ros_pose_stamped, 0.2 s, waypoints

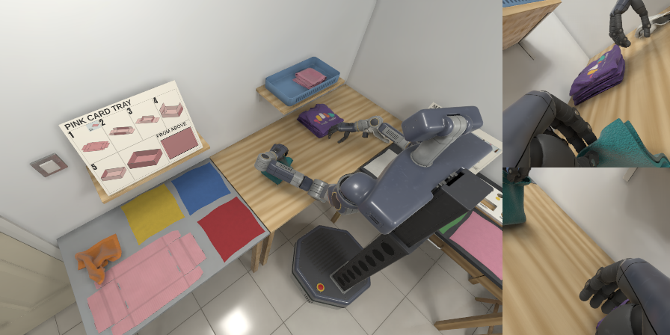R 484 -237 113, 14 26 -96, 80 54 26, 47, tips 15 16 124, 21 78 125, 4 78 126, -13 78 122, -28 80 109. L 537 108 121, 13 -41 -90, -34 84 -43, 4, tips 15 -41 122, 21 -60 125, 4 -60 125, -13 -56 122, -28 -57 109. Base. Camera -76 751 1225, 48 -33 -81, -55 -84 2
right_pose: {position: {x: 0.4838, y: -0.2370, z: 0.1132}, orientation: {x: 0.457, y: 0.877, z: 0.149, w: 0.002}}
right_gripper: {position: 0.0468}
right_thumb: {thumb_x: 0.0150, thumb_y: 0.0162, thumb_z: 0.1244}
right_index: {index_x: 0.0215, index_y: 0.0778, index_z: 0.1254}
right_middle: {middle_x: 0.0037, middle_y: 0.0780, middle_z: 0.1256}
right_ring: {ring_x: -0.0126, ring_y: 0.0781, ring_z: 0.1216}
right_little: {little_x: -0.0276, little_y: 0.0801, little_z: 0.1091}
left_pose: {position: {x: 0.5369, y: 0.1081, z: 0.1210}, orientation: {x: -0.182, y: 0.959, z: -0.217, w: 0.026}}
left_gripper: {position: 0.0040}
left_thumb: {thumb_x: 0.0153, thumb_y: -0.0410, thumb_z: 0.1220}
left_index: {index_x: 0.0208, index_y: -0.0604, index_z: 0.1250}
left_middle: {middle_x: 0.0040, middle_y: -0.0596, middle_z: 0.1253}
left_ring: {ring_x: -0.0127, ring_y: -0.0555, ring_z: 0.1218}
left_little: {little_x: -0.0278, little_y: -0.0573, little_z: 0.1092}
base: {forward: 0.0000, left: 0.0000, turn_left: 0.000}

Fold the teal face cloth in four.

right_pose: {position: {x: 0.4836, y: -0.2376, z: 0.1130}, orientation: {x: 0.456, y: 0.878, z: 0.148, w: 0.002}}
right_thumb: {thumb_x: 0.0150, thumb_y: 0.0164, thumb_z: 0.1244}
right_index: {index_x: 0.0214, index_y: 0.0775, index_z: 0.1254}
right_middle: {middle_x: 0.0038, middle_y: 0.0775, middle_z: 0.1255}
right_little: {little_x: -0.0276, little_y: 0.0804, little_z: 0.1091}
left_pose: {position: {x: 0.5271, y: 0.1447, z: 0.1088}, orientation: {x: -0.189, y: 0.945, z: -0.263, w: 0.037}}
left_gripper: {position: 0.0000}
left_thumb: {thumb_x: 0.0165, thumb_y: -0.0504, thumb_z: 0.1185}
left_index: {index_x: 0.0203, index_y: -0.0525, index_z: 0.1221}
left_middle: {middle_x: 0.0042, middle_y: -0.0559, middle_z: 0.1238}
left_ring: {ring_x: -0.0127, ring_y: -0.0545, ring_z: 0.1218}
left_little: {little_x: -0.0277, little_y: -0.0578, little_z: 0.1093}
base: {forward: -0.0004, left: 0.0000, turn_left: 0.000}
